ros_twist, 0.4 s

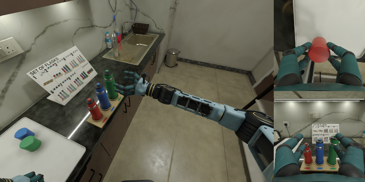R 530 57 1178, 42 91 1, 91 -42 0, 82, tips 19 -49 131, 19 49 131, -19 48 131, -19 -49 131. L 142 417 942, 1 0 -100, 97 -25 1, 37, tips 19 25 131, 19 -27 131, -19 -28 131, -19 27 131. Base. Camera 121 -5 1545, 68 -2 -73, -3 -100 0

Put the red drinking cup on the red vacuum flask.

right_twist: {linear: {x: 0.016, y: 0.006, z: -0.008}, angular: {x: 0.00, y: 0.01, z: 0.00}}
right_gripper: {position: 0.082}
right_thumb: {thumb_x: 0.000, thumb_y: 0.000, thumb_z: 0.000}
right_index: {index_x: 0.000, index_y: 0.000, index_z: 0.000}
right_middle: {middle_x: 0.000, middle_y: 0.000, middle_z: 0.000}
right_ring: {ring_x: 0.000, ring_y: 0.000, ring_z: 0.000}
left_twist: {linear: {x: 0.012, y: 0.006, z: -0.003}, angular: {x: 0.00, y: 0.02, z: 0.00}}
left_gripper: {position: 0.022}
left_thumb: {thumb_x: 0.000, thumb_y: 0.000, thumb_z: 0.000}
left_index: {index_x: 0.000, index_y: 0.000, index_z: 0.000}
left_middle: {middle_x: 0.000, middle_y: 0.000, middle_z: 0.000}
left_ring: {ring_x: 0.000, ring_y: 0.000, ring_z: 0.000}
cmd_vel: {linear: {x: 0.210, y: 0.072}, angular: {z: -0.003}}
